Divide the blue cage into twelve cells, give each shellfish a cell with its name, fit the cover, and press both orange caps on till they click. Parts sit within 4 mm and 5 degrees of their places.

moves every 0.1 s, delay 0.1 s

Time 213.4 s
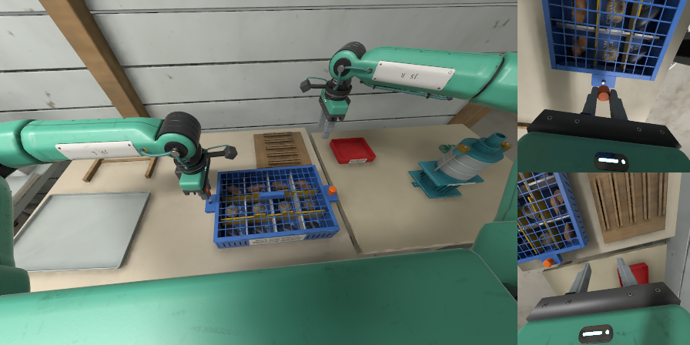C551 R555599377500600500495500600050e628536321 L462613322500600499504499400022e370557309

L500515500
L500512500
L500508499
hold
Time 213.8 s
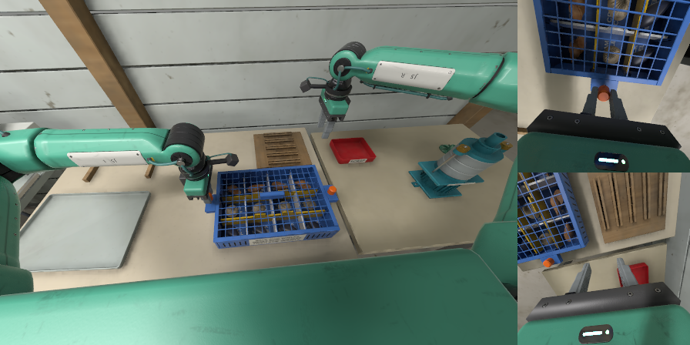C551 R555599377500600500495500600050e628536321 L462619322500600500504500400022e370560309

hold
hold
L499501499500500499500
L499502499
L499503499
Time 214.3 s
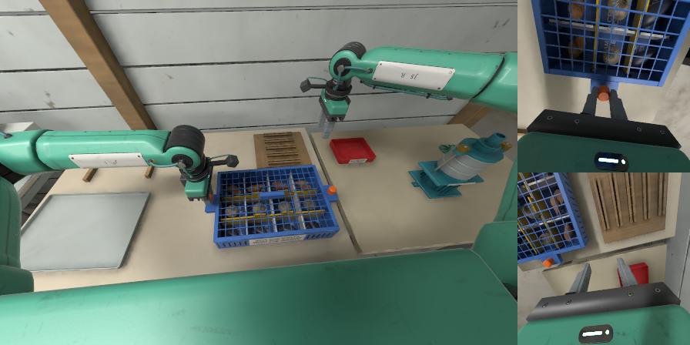C551 R555599377500600500495500600050e628536321 L462619322500600500504500400022e370561309

L500505499
L500506499
L500506499
hold
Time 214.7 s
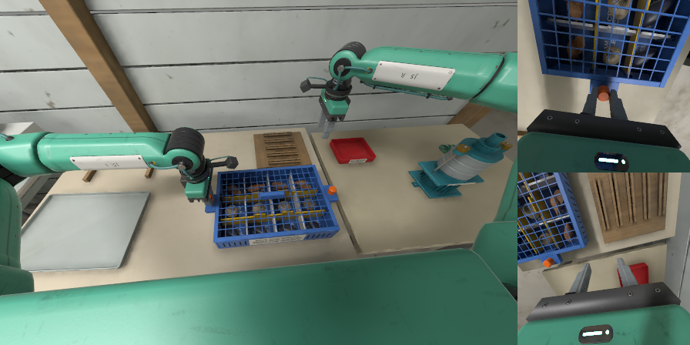C551 R555599377500600500495500600050e628536321 L462622322500600500504500400022e370562309

hold
hold
L500503499
L500505499e502498501
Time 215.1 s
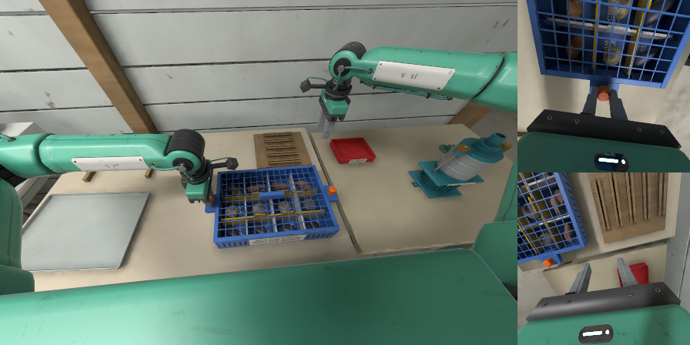C551 R555599377500600500495500600050e628536321 L462623322501600500504500400022e370562309

L500504499e502497501
L500503499500500500510e500501500
L500502499500500500509
L499500499
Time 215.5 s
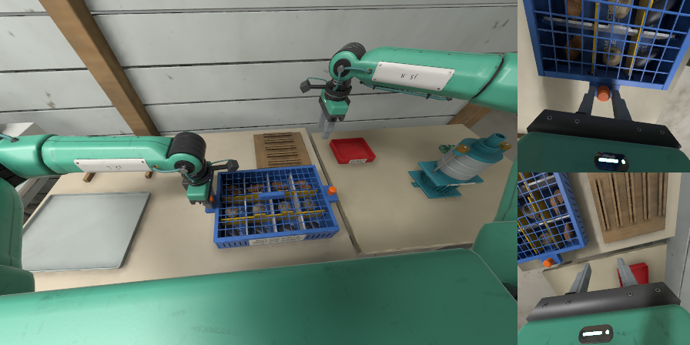C551 R555599377500600500495500600050e628536321 L462624322500600500504500400031e370562309

L499492499
L499485499
L500488499
L500495499500500500468
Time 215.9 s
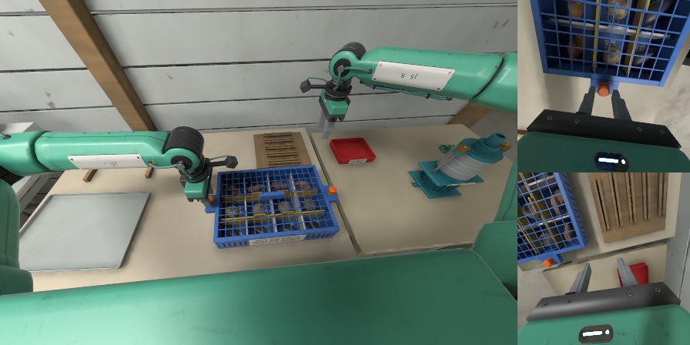C551 R555599377500600500495500600050e628536321 L462619322500600500504500400021e369560309

hold
L500502499
L500504499
L500505499
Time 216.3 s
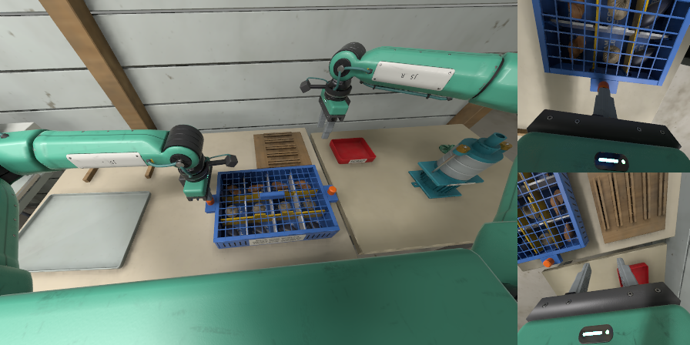C551 R555599377500600500495500600050e628536321 L462620322500600500504500400000e370560309

L500504499
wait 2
L500505499
L500507499
L500511499
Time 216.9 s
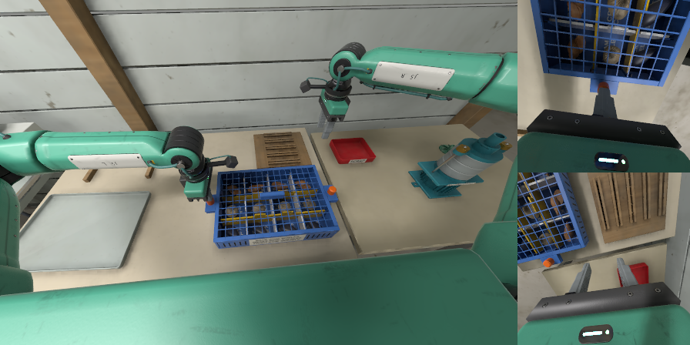C551 R555599377500600500495500600050e628536321 L462620322500600500504500400000e370560309

L500514499
L500516500
L500518500
hold
